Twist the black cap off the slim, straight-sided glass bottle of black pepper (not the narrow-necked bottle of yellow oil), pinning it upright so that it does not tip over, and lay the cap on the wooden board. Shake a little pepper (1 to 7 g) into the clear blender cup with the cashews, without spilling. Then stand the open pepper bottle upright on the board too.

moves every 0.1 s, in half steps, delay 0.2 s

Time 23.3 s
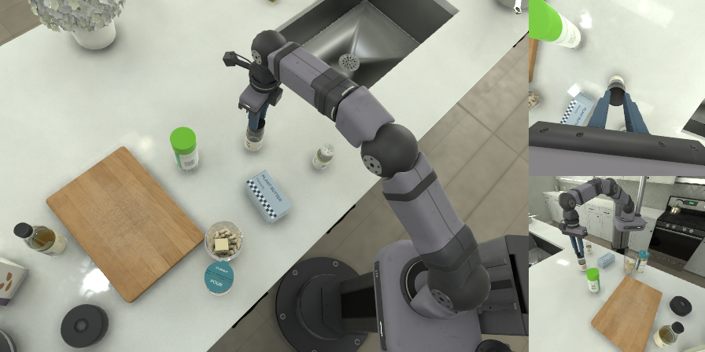C568 R519717373500600500554499584027e566637315

R494506505498500499500
R493506507500510500500
hold
hold
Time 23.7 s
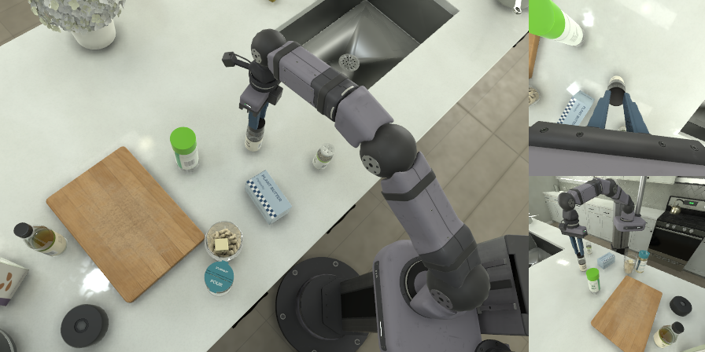C568 R518717373500600500552500586027e566637316

hold
hold
R500500500
R501494498
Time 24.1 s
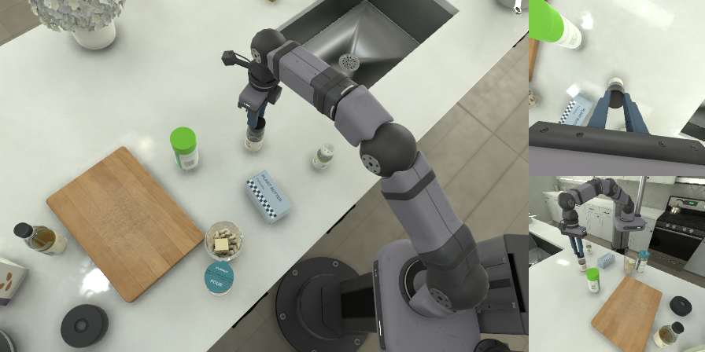C568 R518717374499600501551500586027e567637315

hold
hold
hold
hold
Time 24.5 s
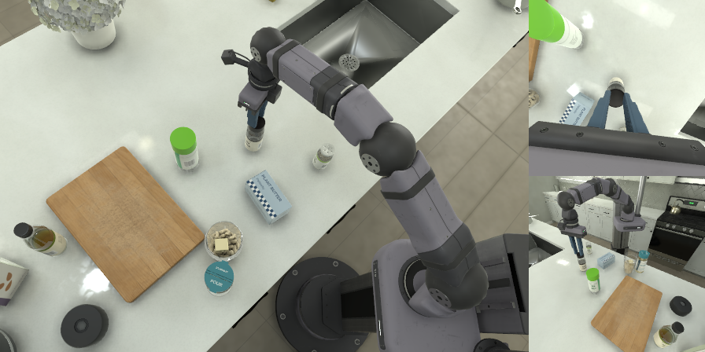C568 R518717373500600500551500586027e567637315

hold
R505500496
R508504491
R507516493498500499500
R505528496497500498500
R501536498496500495500
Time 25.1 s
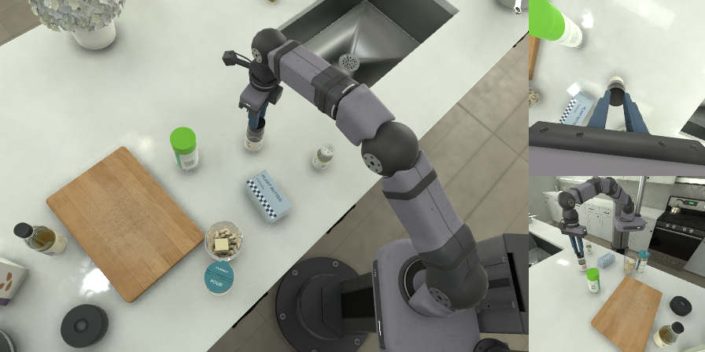C568 R519717373500600500551500586027e567635315

R504544498
R504546498495496497500
R504546498495492497500
R504548498495486497500
